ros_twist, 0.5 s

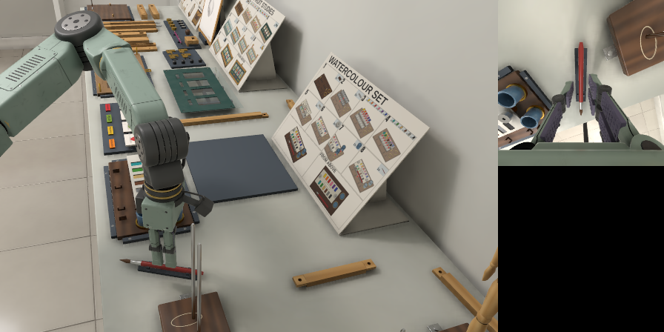R 527 -189 59, 0 0 -100, -67 -74 0, 26. Base. Camera 307 -718 667, 49 65 -58, 83 -56 7

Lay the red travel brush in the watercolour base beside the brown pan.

twist: {linear: {x: 0.000, y: -0.001, z: -0.046}, angular: {x: 0.00, y: 0.00, z: 0.02}}
gripper: {position: 0.026}
cmd_vel: {linear: {x: 0.000, y: 0.000}, angular: {z: 0.000}}
